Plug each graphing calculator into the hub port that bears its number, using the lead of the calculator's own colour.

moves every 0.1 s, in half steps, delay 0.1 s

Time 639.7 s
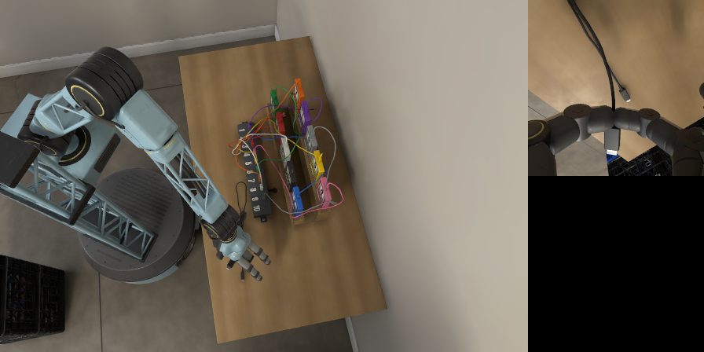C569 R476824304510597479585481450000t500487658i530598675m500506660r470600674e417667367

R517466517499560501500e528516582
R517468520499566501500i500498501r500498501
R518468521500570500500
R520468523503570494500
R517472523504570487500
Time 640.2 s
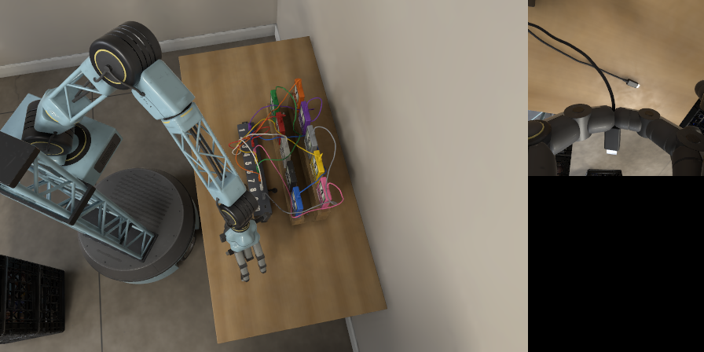C569 R481814310498598478541481411000t500487658i530595676m500506660r470595676e424671388

R514476523504568482500
R516478524501566476500
R516480527499562470500
R514482528496558467500
R513484530492554463500
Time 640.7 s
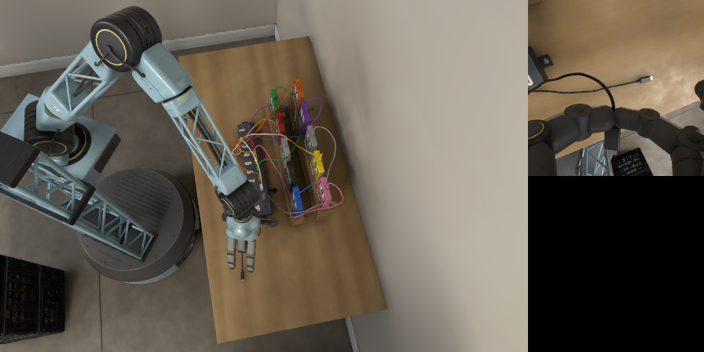C569 R486807317508597479471482406000t500487658i530595676m500506660r470595677e421669401

R514488531487548462500
R513488533482540462500
R513490533479532462500
R511492531477518463500
R508496528477506466500
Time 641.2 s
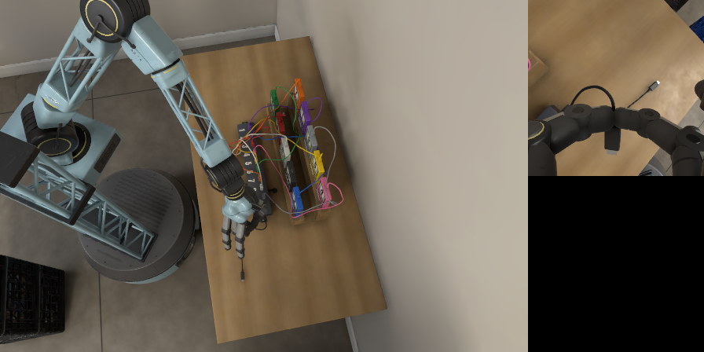C569 R490805325529587460437486424000t500487658i530595676m500506660r470595677e416667416

R506498523479498470500
R506498523480492475500
R507498521482488476500
R507498521484482473500
R507498521486478472500
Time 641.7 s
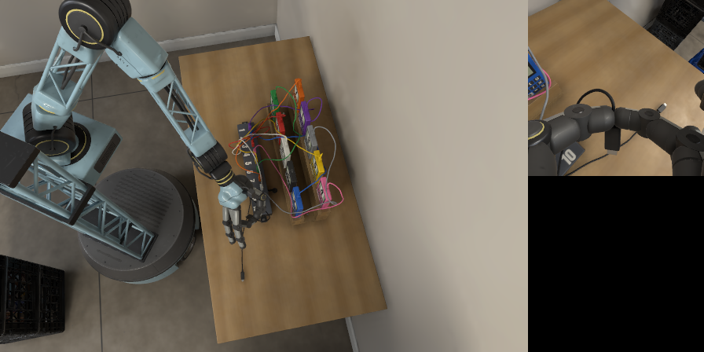C569 R492804330551568447437488424000t500487658i530595676m500506660r470595677e409660407

R510500521484474470500
R510504524486470469500
R508506523489464466500
R507506521490460465500
R507510524493458465500
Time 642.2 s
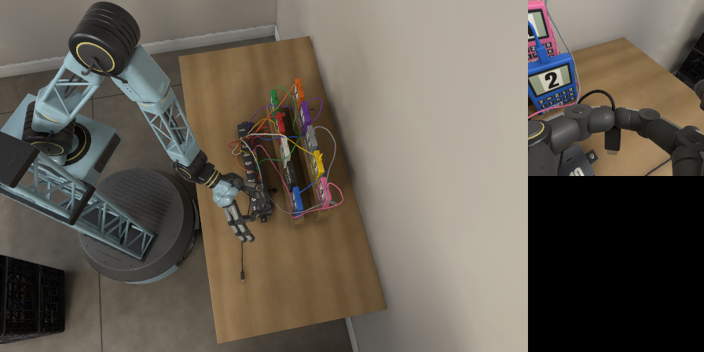C569 R495803336580543457456491411000t500487658i530595676m500506660r470595677e415663392

R507512524493456465500
R507516518496452465500
R507520518501448465500e582604429
R508524517504444465500
R510534521506440469500
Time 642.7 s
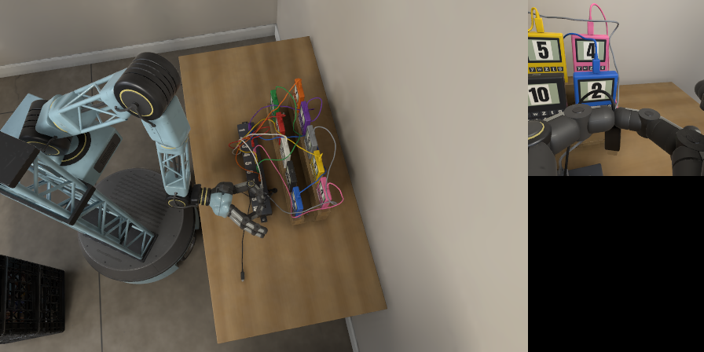C569 R498806343599513495496495400000t500487658i530595676m500506660r470595677e433683376

R508544520507442476500
R507554521506454486500e533588428
R506558520501470496500e508560421
R503550514500486500500e497534432
R501536510e494526449
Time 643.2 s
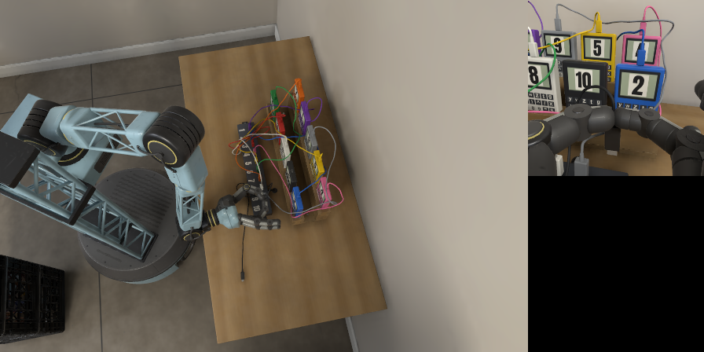C569 R501818350594498534534498406000t500487658i530595676m500506660r470595677e444707357

R501518504e496512473
hold
Rt500504498i500499500m500494496
Rt500503499i500503499m500496498r500503498
R499510499500500500500i500506497r500506497e500510489
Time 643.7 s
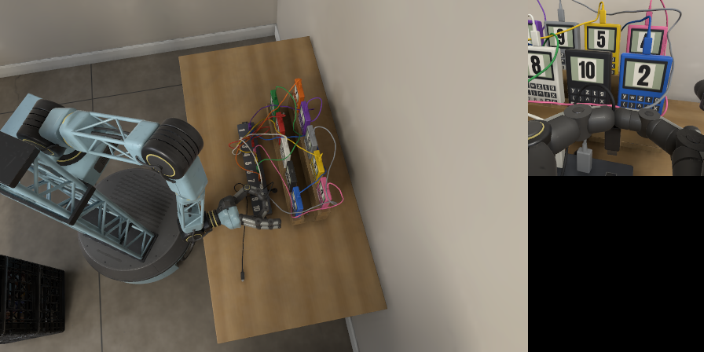C569 R501822351594498534534498406000t500487658i530594676m500506660r470595677e443710350

R494536497500498497500i500507496r500507496e499536456
R494552494500496497500i500506497m500495497r500506497e503554449
R499538496t500503498
R503516503
R503506503r500501499
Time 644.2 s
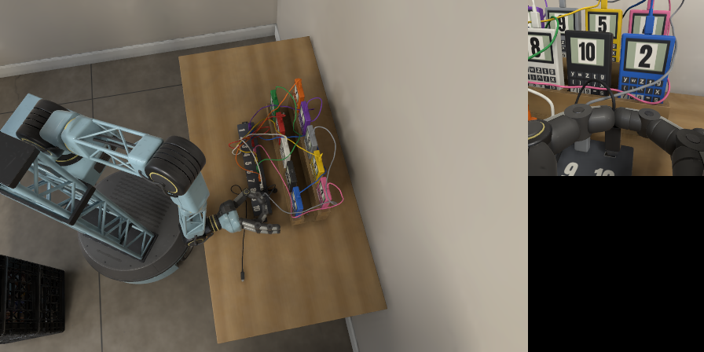C569 R500830351593497536536497407000t500487658i530603672m500506661r470603672e444718343

R503504500i500501499r500501499
R501506501r500502499
R501506501
hold
Rt500504498i500498501m500494496r500497502
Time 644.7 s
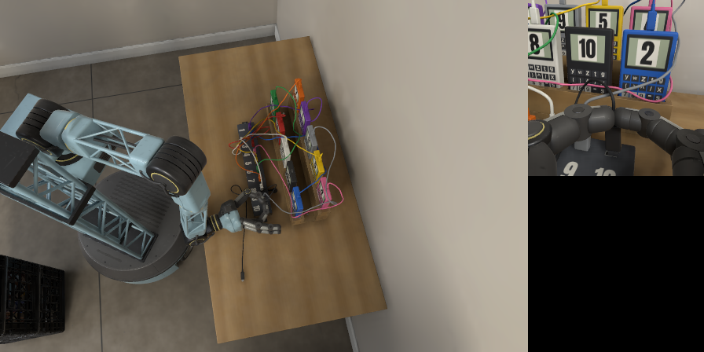C569 R501831351593497536536497407000t500487658i530604671m500507661r470605671e445719343

Ri500495503m500493496r500494503
Rt500505497i500493504m500492495r500493503
Rt500506496i500494503m500491494r500494503
R499500499i500496502r500496502
R497498500i500497501r500497502
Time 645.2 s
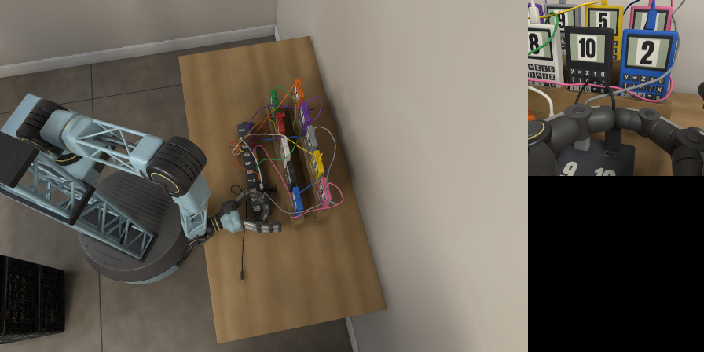C569 R501831351593497536536497407000t500487658i530597675m500507661r470597675e445720343

Ri500498501
R500498503t500505497i500498501m500492495r500498501
R500498503t500503498i500501500m500495497r500500499
R500498503i500504498r500504498
Ri500506497r500507497
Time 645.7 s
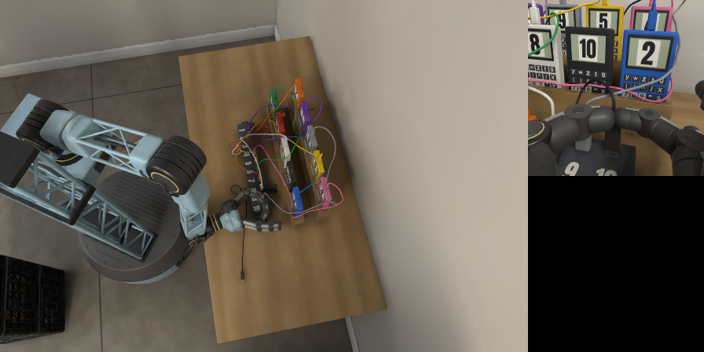C569 R501831351593497536536497407000t500487658i530596676m500507661r470595676e444719343

Ri500506497r500507497
R499500501i500505497r500505497
hold
hold
hold
R503500500i500502499r500501499
